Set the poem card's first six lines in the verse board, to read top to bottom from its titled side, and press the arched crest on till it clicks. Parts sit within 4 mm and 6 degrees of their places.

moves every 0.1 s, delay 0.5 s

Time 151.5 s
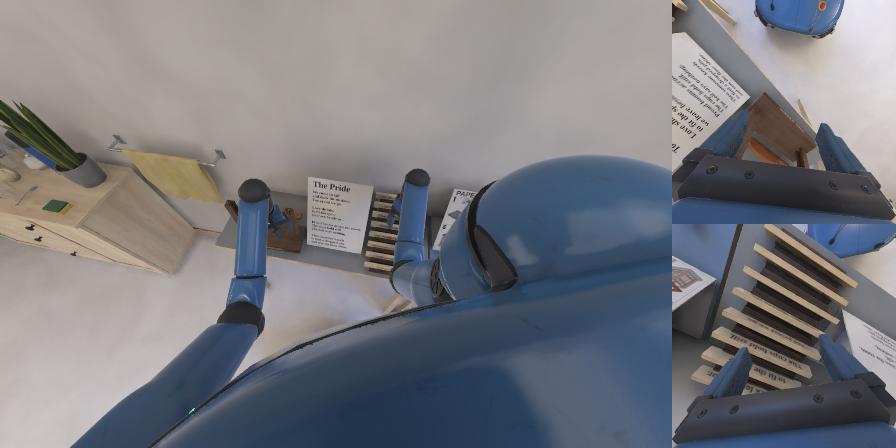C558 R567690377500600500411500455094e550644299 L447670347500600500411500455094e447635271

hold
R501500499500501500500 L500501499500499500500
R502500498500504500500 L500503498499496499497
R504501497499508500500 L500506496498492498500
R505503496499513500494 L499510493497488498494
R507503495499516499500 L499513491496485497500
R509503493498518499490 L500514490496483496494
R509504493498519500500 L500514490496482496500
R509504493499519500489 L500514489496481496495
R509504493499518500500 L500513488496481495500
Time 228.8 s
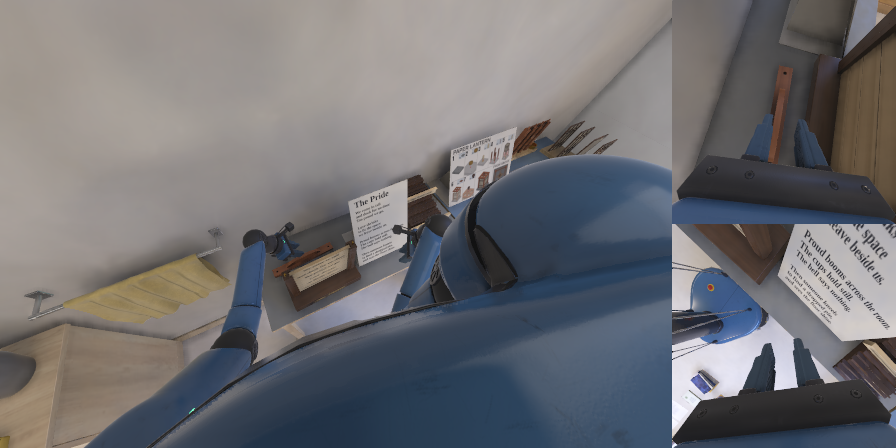C558 R563691336481598504519500598028e540650263 L463709351547585526549500413032e443642258

hold
hold
hold
L500507500500501500500
L500514500
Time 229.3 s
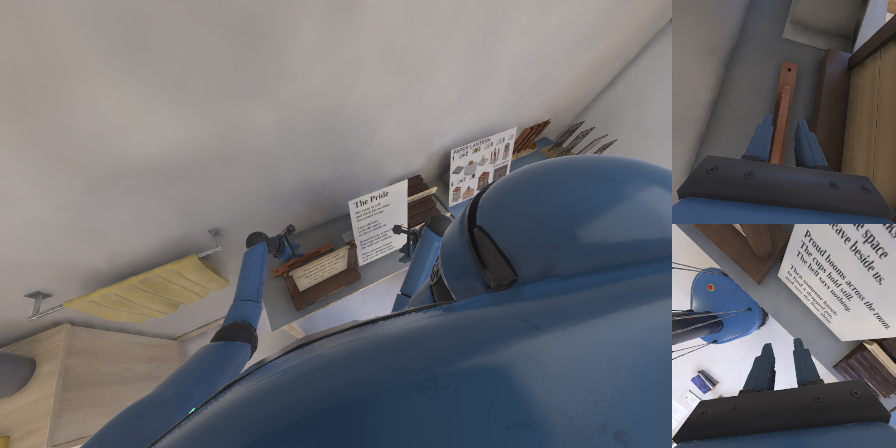C558 R563691336481598504519500598028e540650263 L463713352547585526549500413032e443641260

L500522500
L500528500
L500526500
L500520500500500501468
L500513500
L500507500
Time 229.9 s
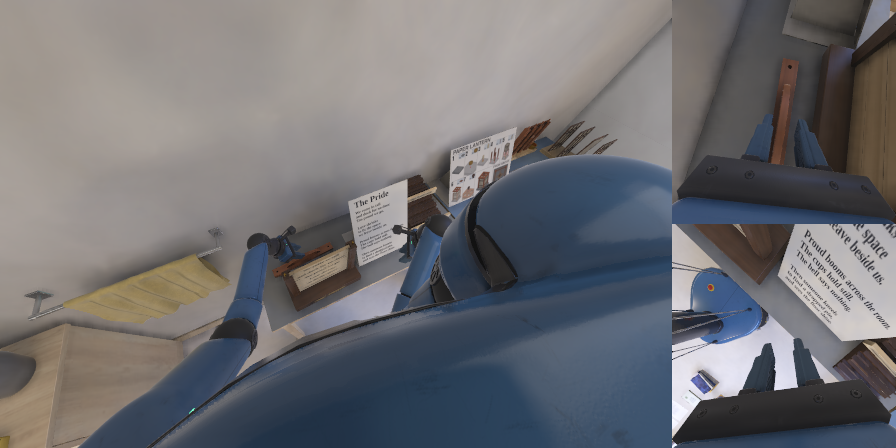C558 R563691336481598504519500598028e540650263 L463719352547585526548500412032e443639264

hold
hold
hold
hold
hold
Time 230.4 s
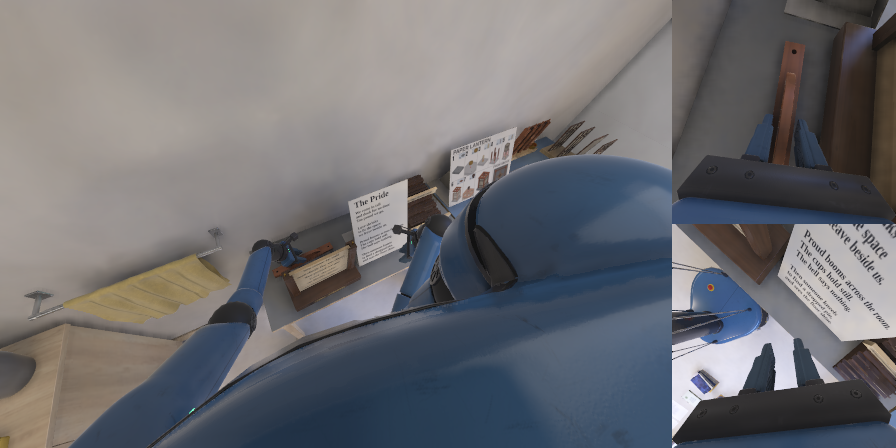C558 R563691336481598504519500598028e540650263 L463729352546585526548500412030e442634271

L500494500
L500486500
L501476499
L503467496
L508458492
L512453489
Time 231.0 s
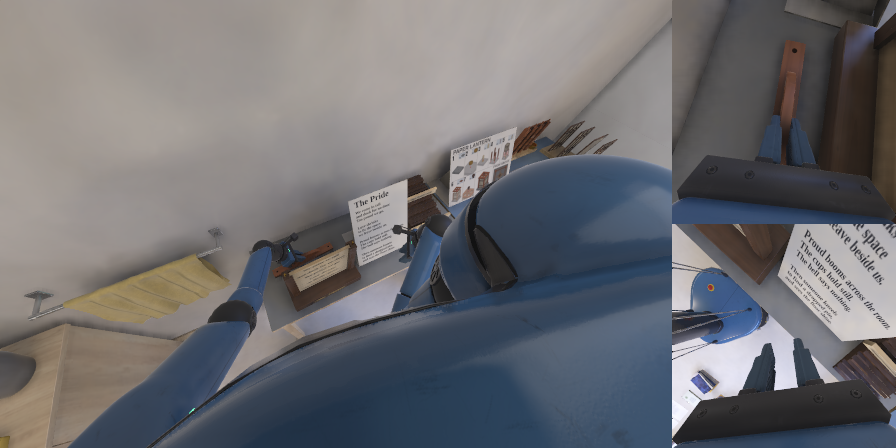C558 R563691336481598504519500598028e540650263 L463728352546585526548500412014e442635270

L514452487501501499500
L515452486
L516452486
L516452487500501500500
L515452487
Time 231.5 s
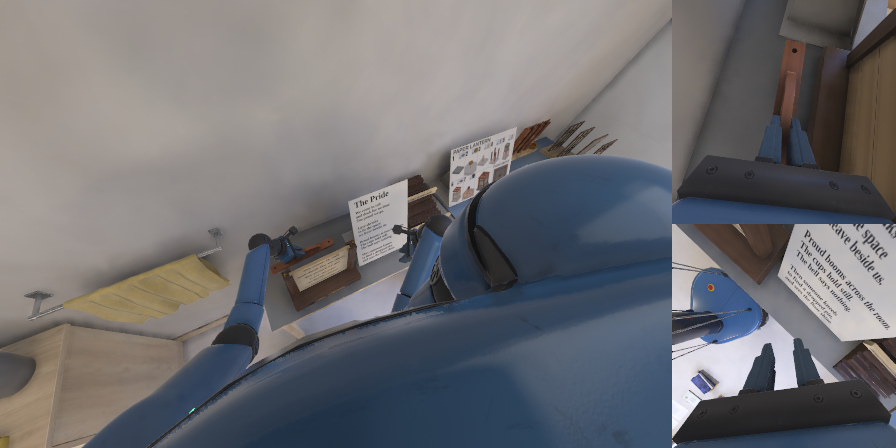C558 R563691336481598504519500598028e540650263 L466709349546585526549501413014e444643256

L515452486500502499500
L516453485500502499500
L517455483
L520461479499501500500
L521471475
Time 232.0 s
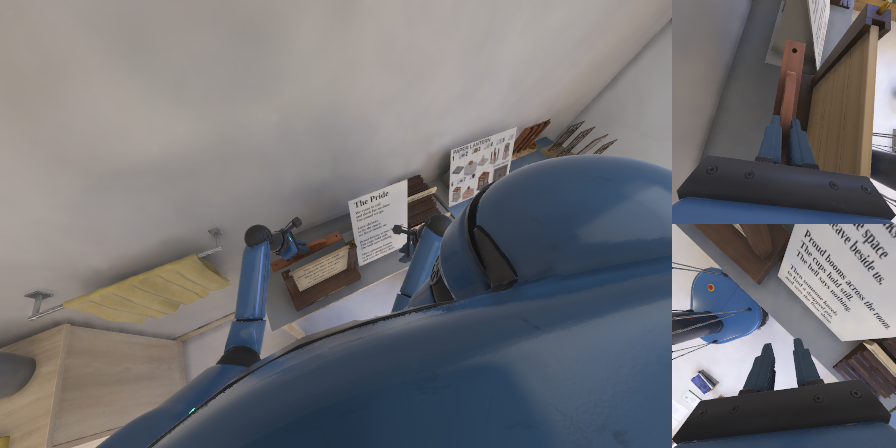C558 R563691336481598504519500598028e540650263 L474682342546585527548502412014e447646247

L517486478499501499500
L512498484
L506504492499501499500
L502505498
hold
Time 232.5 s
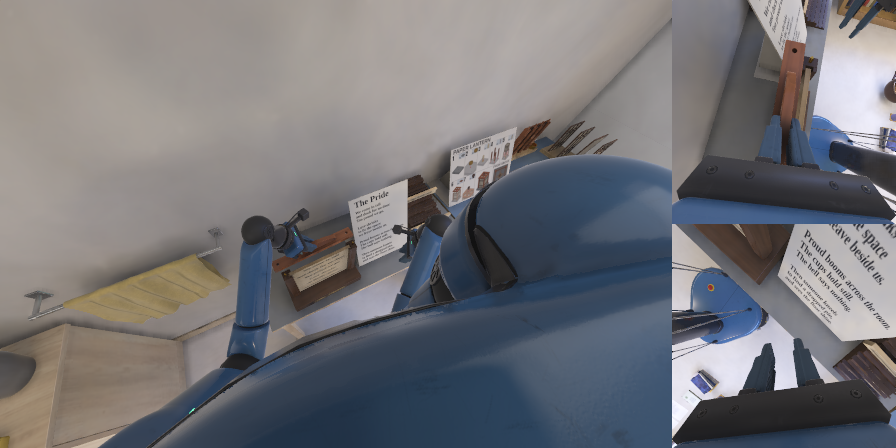C558 R563691336481598504519500598028e540650263 L483660331546585525546502411014e449647245

hold
hold
hold
hold
hold
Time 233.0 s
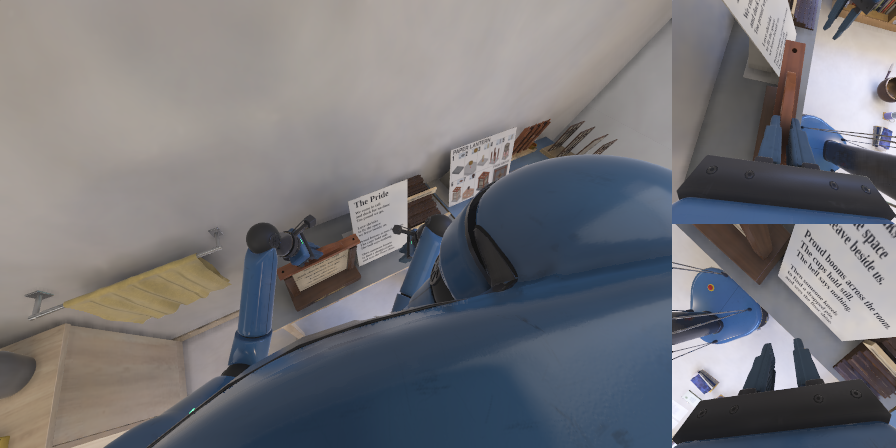C558 R563691336481598504519500598028e540650263 L487661327547585524545500411014e450647242

L499502500
L499506501500500499500
L500507500
L500507499
L500507499
L500507500
